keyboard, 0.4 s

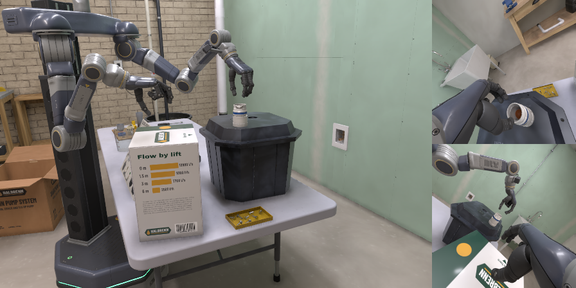R -205 172 1084, 39 91 17, 83 -42 37, 67, tips 15 6 125, 24 88 125, 7 87 125, -10 40 66, -21 39 59. L 87 159 1240, 0 100 0, -69 0 72, 40, tips 15 -19 125, 24 -75 126, 7 -74 125, -10 -40 65, -22 -39 58. Base. Camera 1107, -1 28 96, 100 4 0

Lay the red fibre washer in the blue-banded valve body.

L> r18 ring 0 0 1 little 1 0 1
